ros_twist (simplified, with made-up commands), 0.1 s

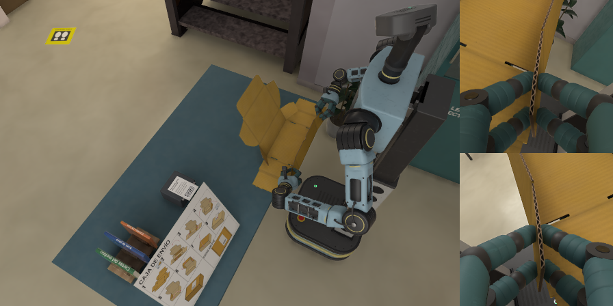R 242 -178 831, 4 86 -50, 91 -23 -33, 0, tips 18 -5 130, 19 8 131, -19 8 131, -19 -5 129. L 240 193 832, 4 -86 -50, -91 -24 34, 0, tips 18 6 129, 19 -6 131, -19 -7 131, -19 5 130. Base. Camera 108 932 2121, 29 -46 -84, -88 -48 -4

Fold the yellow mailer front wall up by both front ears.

right_twist: {linear: {x: 0.001, y: 0.002, z: -0.003}, angular: {x: 0.08, y: -0.48, z: 0.46}}
right_gripper: {position: 0.000}
right_thumb: {thumb_x: 0.000, thumb_y: 0.000, thumb_z: 0.000}
right_index: {index_x: 0.000, index_y: 0.000, index_z: 0.000}
right_middle: {middle_x: 0.000, middle_y: 0.000, middle_z: 0.000}
right_ring: {ring_x: 0.000, ring_y: 0.000, ring_z: 0.000}
left_twist: {linear: {x: 0.001, y: 0.004, z: -0.001}, angular: {x: -0.13, y: -0.50, z: -0.45}}
left_gripper: {position: 0.000}
left_thumb: {thumb_x: 0.000, thumb_y: 0.000, thumb_z: 0.000}
left_index: {index_x: 0.000, index_y: 0.000, index_z: 0.000}
left_middle: {middle_x: 0.000, middle_y: 0.000, middle_z: 0.000}
left_ring: {ring_x: 0.000, ring_y: 0.000, ring_z: 0.000}
cmd_vel: {linear: {x: 0.000, y: 0.000}, angular: {z: 0.00}}
